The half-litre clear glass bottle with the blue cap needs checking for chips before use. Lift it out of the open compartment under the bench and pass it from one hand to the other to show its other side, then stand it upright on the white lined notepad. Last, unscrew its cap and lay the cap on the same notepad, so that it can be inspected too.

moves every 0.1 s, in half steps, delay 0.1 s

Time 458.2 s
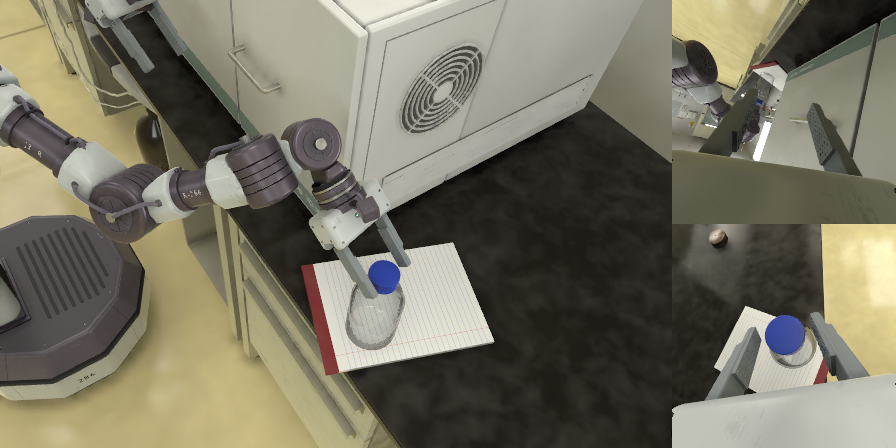C553 R536683362554568450432500426065e438673388 L442664456558565450557511581066e386629547

R496498500500500500460
R496496500500500500460
R496496502500500498460
R496496502500500498490
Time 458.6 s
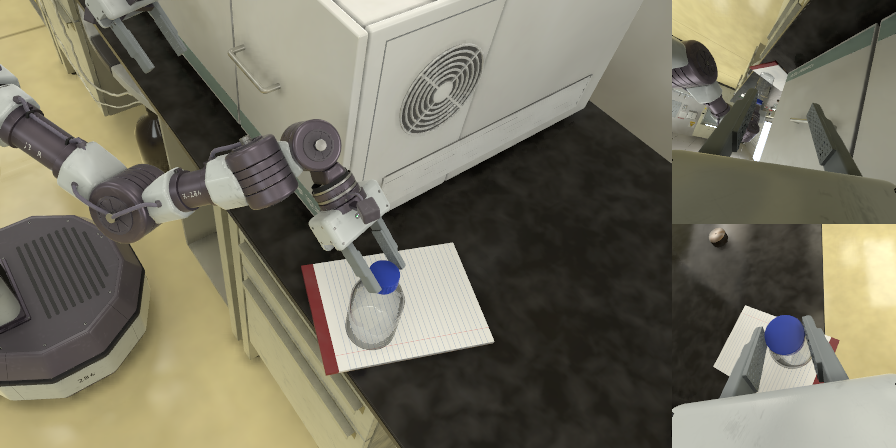C553 R536684362554567450432500426046e438673388 L443664455557565451557511581066e386629547

R496496502500500500490
R496496500500500500490
hold
R494504502
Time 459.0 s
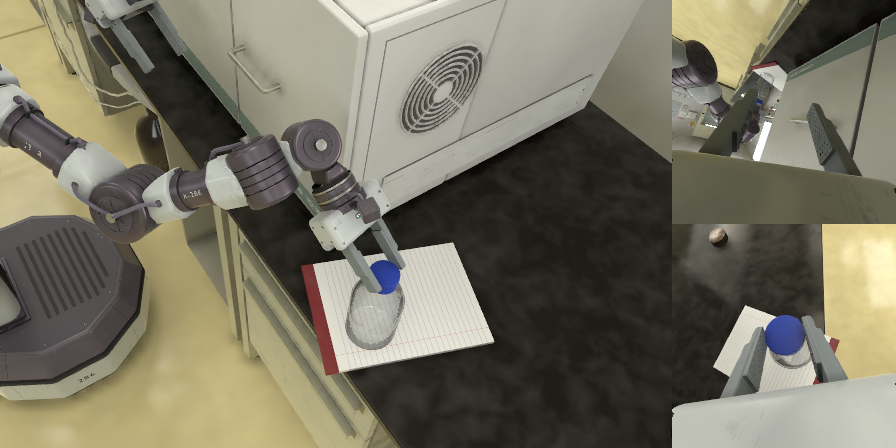C553 R536684362554568450432500426045e438673388 L443664456557565451557511581066e386629547

R496510502500498498500
R498510502500484500500
R500512504500468502500
R500512504500460502500
